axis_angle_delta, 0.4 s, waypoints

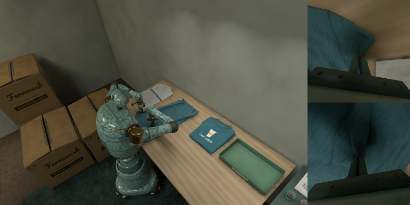R 359 33 38, -1 16 -99, -84 54 10, 4. L 364 255 16, -5 -6 -100, 52 85 -8, 6. Base. Camera -147 -1110 1428, 33 67 -67, 82 -55 -14

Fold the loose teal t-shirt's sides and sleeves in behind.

right position: -0.1 1.4 -1.2; rotation: -0.68 -0.15 0.72 2.0; gripper: 0.5
left position: 0.0 0.1 -0.3; rotation: -0.04 -0.85 -0.52 0.6; gripper: 0.6
base: 0.0 0.0 0.0
